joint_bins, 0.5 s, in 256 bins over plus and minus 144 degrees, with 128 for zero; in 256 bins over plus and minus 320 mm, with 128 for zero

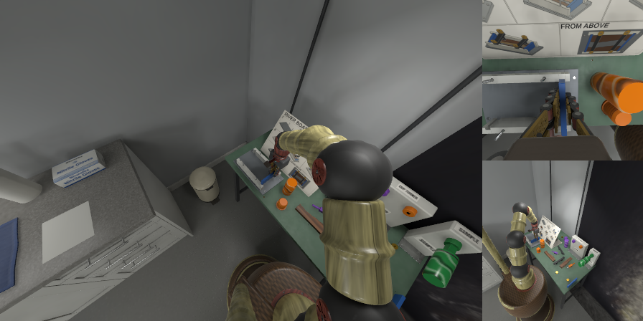R joints -42 23 29 85 0 42 52, 481 403 80, 0 0 -100, -18 -98 0, 11. Torso joints 249. Base. Camera 30 245 877, 41 37 -83, 67 -74 0

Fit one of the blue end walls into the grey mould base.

128 128 128 128 128 127 128 1 128 128 128 128
